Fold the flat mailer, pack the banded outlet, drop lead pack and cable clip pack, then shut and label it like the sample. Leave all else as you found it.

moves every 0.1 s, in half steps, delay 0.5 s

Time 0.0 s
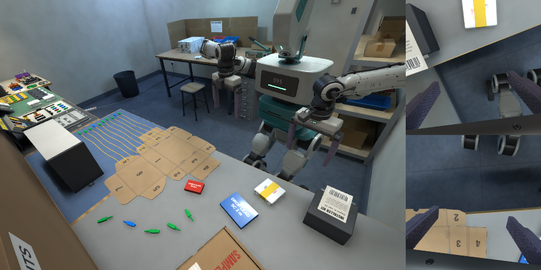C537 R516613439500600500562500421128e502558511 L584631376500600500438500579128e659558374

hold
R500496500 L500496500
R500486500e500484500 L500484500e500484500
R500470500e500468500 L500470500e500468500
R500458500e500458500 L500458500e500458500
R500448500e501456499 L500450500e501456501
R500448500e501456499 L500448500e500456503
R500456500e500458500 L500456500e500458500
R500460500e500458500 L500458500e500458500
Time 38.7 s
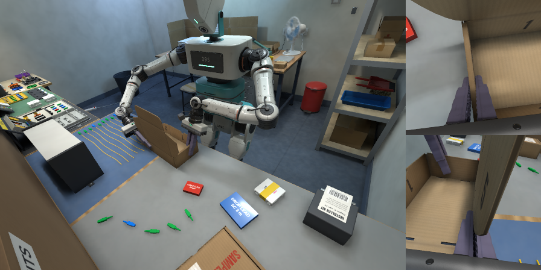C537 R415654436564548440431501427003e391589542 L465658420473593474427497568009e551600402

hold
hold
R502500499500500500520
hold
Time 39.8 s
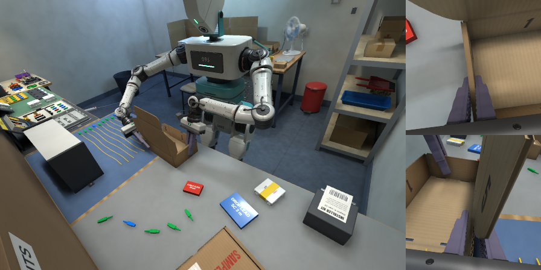C537 R415654436564547440432500427023e391590542 L465658421474593473427500569008e547600402

R449462549
R449460549
R449462549e495474529
R466466548
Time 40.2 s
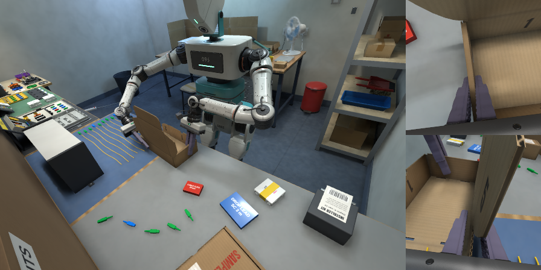C537 R413653438564547440431500427023e391590542 L465658421474593473428500569008e547600402

R504472546
R539480545493492511478
R567480541478472530500
R584486530468458546500
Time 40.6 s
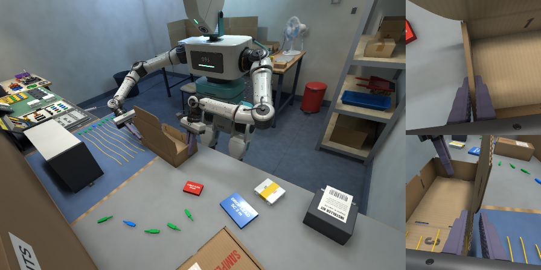C537 R402644448564547439431500427023e389585551 L465658421474593473428500569008e547600402

R593496510466452553500
R594502486466452553500
R589504461466452553500e491496463
R576504441463452553500e487494433
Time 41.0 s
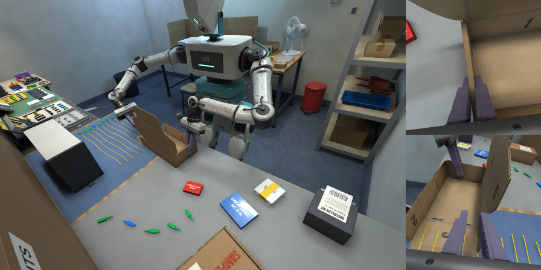C537 R404639459564549440435493424023e390580561 L465658421474593473428500569008e547600402

R562504427463452553500
R551504417466454553500
R551502413466454553500
R548502413469458548500
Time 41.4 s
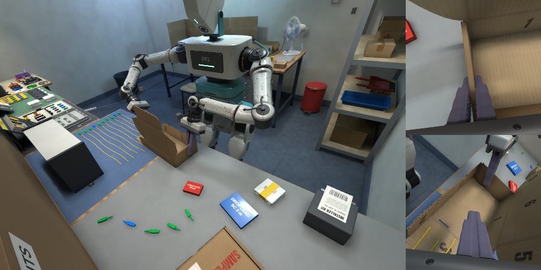C537 R424638459562560449476453415000e390578566 L465658421474593473428500569008e547600402

R548502413476470534500
R550502416486482521500e519488405
R554502418
R552508427497500503500
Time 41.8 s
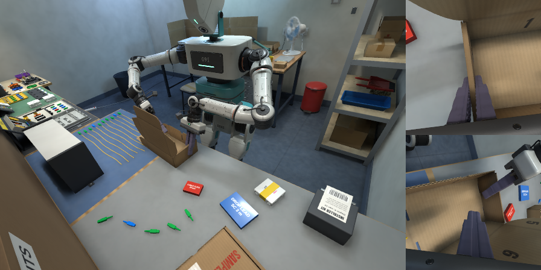C537 R438639442553570452528432432000e388577550 L465658421474593473428500569008e547600402

R544518444
R530524463
R513526484
R500528500
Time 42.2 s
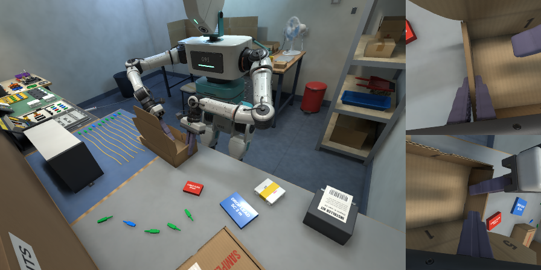C537 R449639423546574452557433451000e391575528 L465658421474593473428500569008e547600402

R494532505
R492538506
R492538506
hold
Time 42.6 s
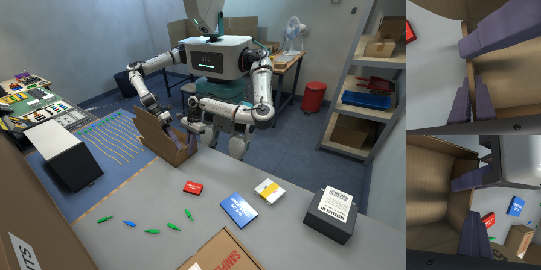C537 R458643413546574451557433452000e396577513 L465658421474593473428500569008e547600402

hold
L500508500500500500504
L500516500
L500522500
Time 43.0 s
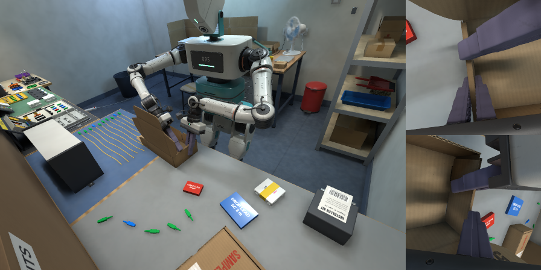C537 R458644413547572449555431454000e397579514 L465658421474593473428500569008e547600402

L500526500
L500528500
hold
L501520502e502498499
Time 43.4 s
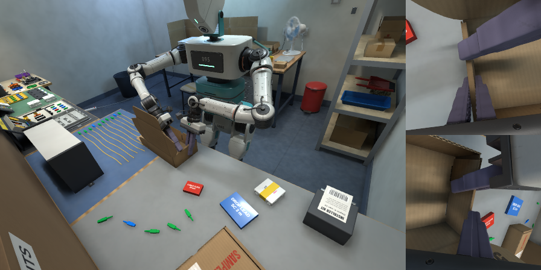C537 R458644413548572449555431454000e397580514 L465658421474593473428500569008e547600402

R494534505 L501510502503500497511e503498497
L501506502e502498499
L497490497
L497492497
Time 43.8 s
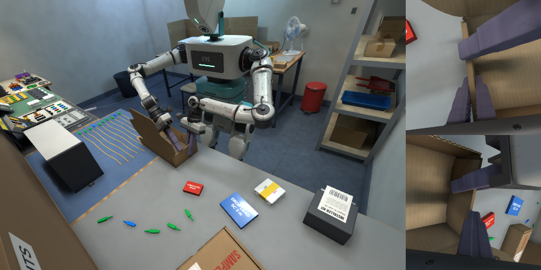C537 R458644413547572449555431453000e397580514 L464659421474592472427500569009e547600403

L497496497
L499498498
L499498498
hold
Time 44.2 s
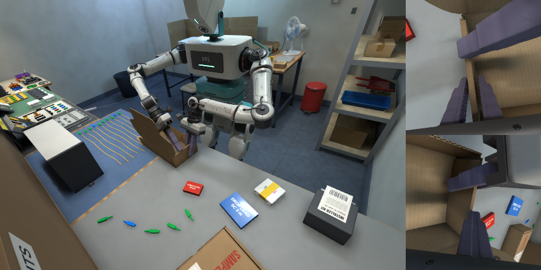C537 R458645413548572449555431453000e397580514 L465659421475593473428500569020e547600402

hold
hold
hold
hold
